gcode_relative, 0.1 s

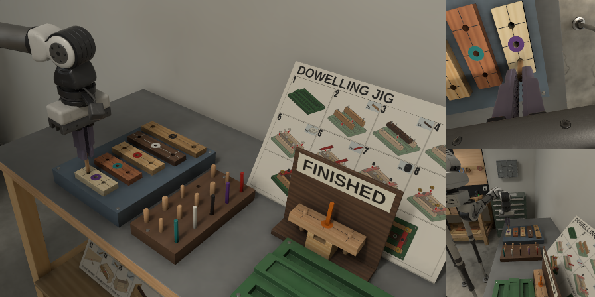R 530 -56 76, 0 1 -100, -99 11 1, 6. Base. Camera 44 -669 571, 73 43 -54, 53 -84 5

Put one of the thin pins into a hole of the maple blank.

G91 G1 X0.2 Y0.5 Z-3.2 A0.0 B0.0 C0.0 S0.0
